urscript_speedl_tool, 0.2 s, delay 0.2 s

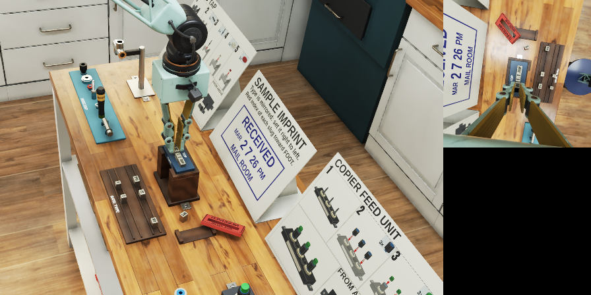R -16 1013 1177, -1 100 0, -92 -1 -40, 13. Camera 1160, 7 65 75, 99 -10 0

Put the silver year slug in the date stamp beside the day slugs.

speedl(in_tool([-0.001, -0.002, 0.002, 0.00, 0.00, 0.00]), a=5)
rq_move(242)
